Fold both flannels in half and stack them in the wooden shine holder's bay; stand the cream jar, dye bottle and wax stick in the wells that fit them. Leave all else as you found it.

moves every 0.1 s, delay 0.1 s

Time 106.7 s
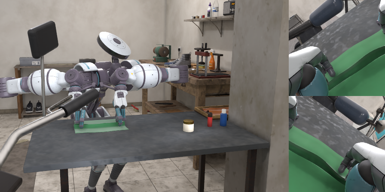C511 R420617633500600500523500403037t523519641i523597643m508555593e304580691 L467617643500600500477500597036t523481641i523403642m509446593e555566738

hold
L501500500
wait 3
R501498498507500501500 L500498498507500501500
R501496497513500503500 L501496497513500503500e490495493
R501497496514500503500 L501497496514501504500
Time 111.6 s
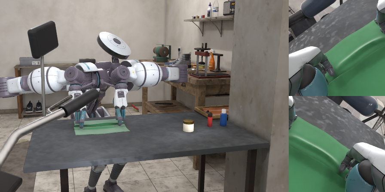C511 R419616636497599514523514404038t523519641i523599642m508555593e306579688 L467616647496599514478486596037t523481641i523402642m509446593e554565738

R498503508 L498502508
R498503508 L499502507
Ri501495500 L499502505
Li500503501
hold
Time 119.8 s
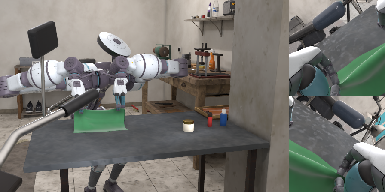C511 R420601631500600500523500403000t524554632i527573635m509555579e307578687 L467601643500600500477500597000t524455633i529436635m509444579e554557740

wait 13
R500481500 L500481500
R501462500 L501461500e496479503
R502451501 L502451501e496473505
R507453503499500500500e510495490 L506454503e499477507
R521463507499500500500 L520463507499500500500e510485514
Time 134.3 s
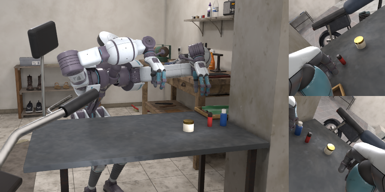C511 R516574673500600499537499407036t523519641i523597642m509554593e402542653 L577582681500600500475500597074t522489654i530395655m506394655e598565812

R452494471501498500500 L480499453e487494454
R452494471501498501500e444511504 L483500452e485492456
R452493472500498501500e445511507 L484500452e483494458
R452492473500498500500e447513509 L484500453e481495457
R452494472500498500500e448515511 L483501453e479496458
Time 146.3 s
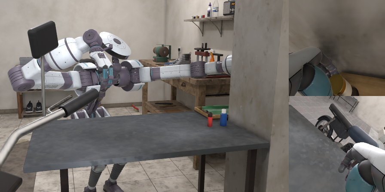C511 R451566635500600499546499411036t523519641i523597642m509554593e336563665 L702597713500600500416500555042t522470653i530407655m505410654e595566799

hold
hold
L496503501
L491506501
L492507502
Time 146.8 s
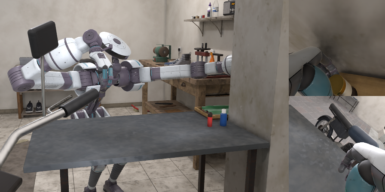C511 R451566635500600499546499411036t523519641i523597642m509554593e336563665 L701598713500600500417500555042t522470653i530407655m505410654e596567801

L496506501
L499506501
L499506499
L499506500
L500507500
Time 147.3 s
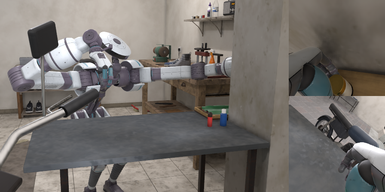C511 R451566635500600499546499411036t523519641i523597642m509554593e336563665 L699602713500600500417500555042t522470653i530407655m505410654e597570806

L500508501
L500508500
L500508500
L500507500
L500504500
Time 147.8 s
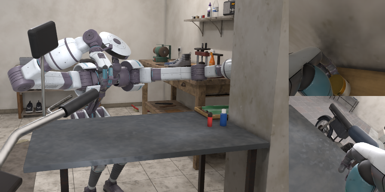C511 R451566635500600499546499411036t523519641i523597642m509554593e336563665 L699606713500600500417500555042t522470653i530407655m505410654e598572807

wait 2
Lt501493499i500505500m500501500
Lt500501500i500501500m500501500
L500499500i500499500m500499500
hold
Lt500500499i500499500m500498500
Lt500501500i500499500m500498500
Lt500505500i500495500m500495500
Lt500513500i500490499m500491500
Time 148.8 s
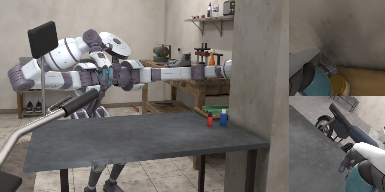C511 R451566635500600499546499411036t523519641i523597642m509554593e336563665 L699606713500600500417500555047t521473653i530404655m505407654e598573807

Lt500513500i500490500m501490501
Lt500509500i500495500m501494501
Li500500501
Lt500498500i500501500m500501500
L500496500i500504500m500503500
L500491500i500504500
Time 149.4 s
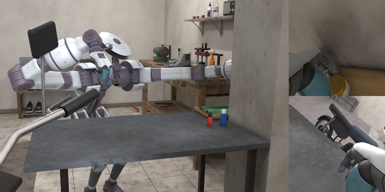C511 R451566635500600499546499411036t523519641i523597642m509554593e336563665 L699606713500600500417500555069t521486653i530396655m506398655e598573807

L500487500i500505500
L500486500t500496500i500501500
L500481500t500501500i500501500
L499474500t500501500e497483494
L487465502t500501500i500501500
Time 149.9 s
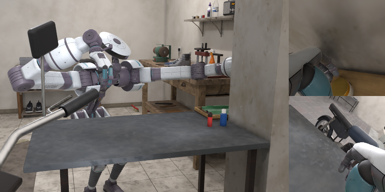C511 R451566635500600499546499411036t523519641i523597642m509554593e336563665 L699599713500600500416500555062t522482653i530400655m506400655e597570805

L472460505
L459467507
L452478507
L448489501500501501500e504500536
L446496493e502500526
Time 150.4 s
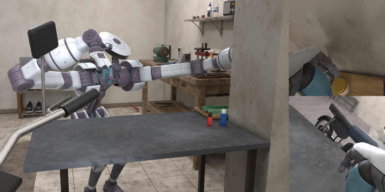C511 R451566635500600499546499411036t523519641i523597642m509554593e336563665 L684583715501600500416501555062t521483653i530401655m506400655e599565819

L444500487500502502500e501501517
L444501485501503502500
L445501486501503501500
L445501485500503501500
L445501486e500498500
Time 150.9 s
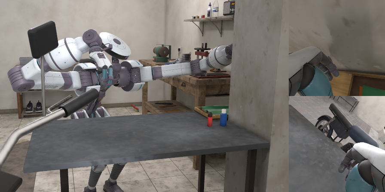C511 R451566635500600499546499411036t523519641i523597642m509554593e336563665 L655582709501600500418501558062t521483653i530401655m506400655e599565829

L445501486501502502500e499495499
L444500485500503501500
L444501485500503501500
L445502485501503501500
L446501485e499496488
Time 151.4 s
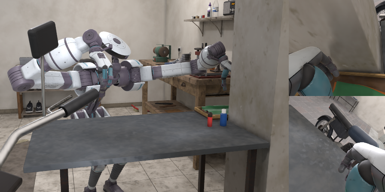C511 R451566635500600499546499411036t523519641i523597642m509554593e336563665 L626582702501600499421502561062t521483653i530401655m506400655e599565828

L445500485500502501500e498492484
L445499485500503501500e498494483
L446500482500503501500e497493478
L449501479501503501500
L456500469501503501500
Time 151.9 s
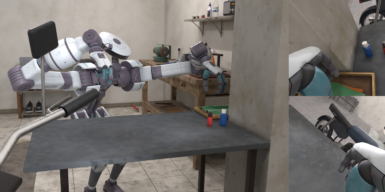C511 R451566635500600499546499411036t523519641i523597642m509554593e336563665 L597582694501600499424501565062t521483653i530401655m506400655e598562820

L467501459500503501500
L483501451500503501500e489494454
L497500447500503500500e487493455
L507499445500503500500e485496454
L513500445e484500456
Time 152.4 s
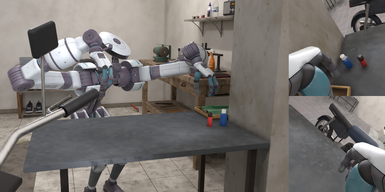C511 R451566635500600499546499411036t523519641i523597642m509554593e336563665 L583582669500600501428499569062t521483653i530401655m506400655e592559792

L519503449499502499500e484501460
L524506455e485502466
L535512467498501499500e491507479
L544518480e497511490
L535516491
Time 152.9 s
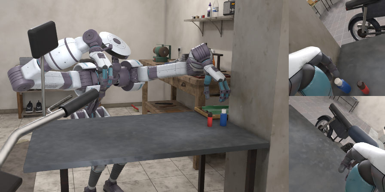C511 R451566635500600499546499411036t523519641i523597642m509554593e336563665 L593584647500600501430499571062t521483653i530401655m506400655e585559777

L516507497
hold
hold
L500511497t500499500i500501500m500501500
L501524493t500496500i500505500m500505500
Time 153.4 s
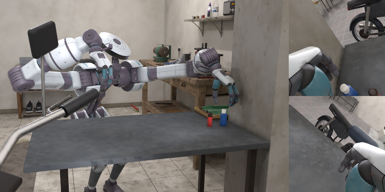C511 R451566635500600499546499411036t523519641i523597642m509554593e336563665 L602588644500600500430500571062t521483653i530401655m506400655e585562776

L501531494t500495500
L500528498i500505500m500505500e503511503
L500523500i500502500m500501500
L500518501t500494499i500505499m500502499
L500515500t500499500i500501500m500501500
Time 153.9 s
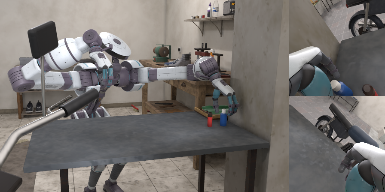C511 R451566635500600499546499411036t523519641i523597642m509554593e336563665 L602601642500600500430500571052t522479653i530406655m506406655e586568776

L500512500t500497500i500503500m500502500
L500507500t500502500i500498500m500500501
Lt500501500
Li500498500m500499500
hold
